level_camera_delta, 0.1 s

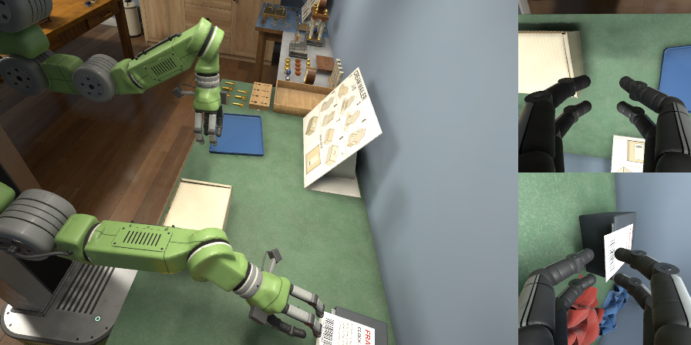R 170 588 181, 81 52 -25, 50 -85 -16, 24, tips 18 -20 146, 18 20 147, -18 20 147, -18 -20 147. L -81 500 636, 6 99 -14, 12 13 98, 34, tips 18 25 147, 18 -25 147, -18 -25 147, -18 25 147. Base. Camera 1495, 8 70 71, 99 -12 0

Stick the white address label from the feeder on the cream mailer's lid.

R513507496499499498501t500500500i500500500m500500500r500500500 L500500500500500500501t500500500i500500500m500500500r500500500 B500500500
